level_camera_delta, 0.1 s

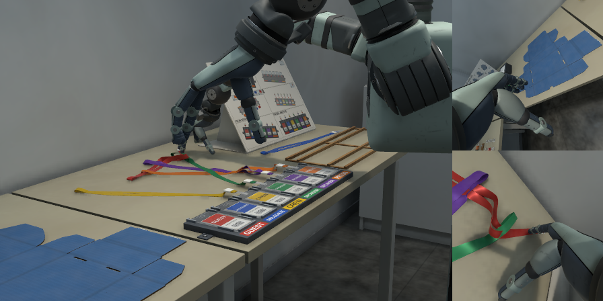R -95 414 1659, 6 100 -5, -75 8 66, 81, tips 12 -24 97, 20 93 103, 3 120 94, -8 33 56. L -10 157 715, 0 100 0, 98 0 -20, 81, tips 13 10 103, 18 -89 104, 3 -90 105, -11 -90 102. Base. Camera 427, 0 24 97, 100 2 0

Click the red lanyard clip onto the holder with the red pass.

R500503500500500499500t500500500i500499501m500500500r500500500 L500500501500500500500 B500500500
